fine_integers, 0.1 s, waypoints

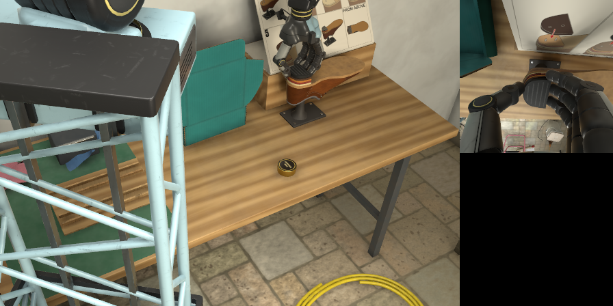R 853 -274 191, 4 -2 -100, 64 -76 4, 45, tips 0 -34 175, 30 26 175, 0 34 178, -30 32 177. Base. Camera -554 -277 1095, 74 10 -67, 16 -99 2
85301,-27358,19090,29197,10665,420,4480,0,-3409,17479,3034,2576,17522,0,3401,17779,-3034,3169,17697,0,0,0

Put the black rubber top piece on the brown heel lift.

85086,-27409,16811,29276,10661,299,2904,0,-1107,16831,3034,2078,17509,0,2023,17496,-3034,2006,17466,6,-1,-5
